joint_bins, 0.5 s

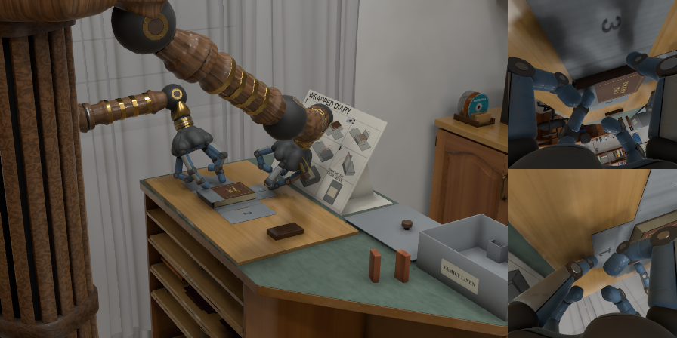R joints 32 52 -71 49 83 -73 -86, 799 -186 29, -2 53 -85, -2 85 53, 15, tips 0 -1 179, 34 0 132, 0 34 132, -35 0 132. L joints 25 36 -62 77 -120 85 34, 664 -33 54, -15 -49 -86, 99 -5 -14, 73, tips 0 84 179, 34 0 132, 0 -8 178, -35 0 132. Torso joints 521. Base. Camera -1124 -1107 902, 83 42 -36, 46 -89 0

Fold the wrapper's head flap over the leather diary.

131 127 127 134 126 127 132 19 128 129 128 128 128 128 128 128 128 128 128 128 128 128 128 128 128 128 128 99 128 128 128 128 128 128 129 122 130 128 128 128 128 128 128 128
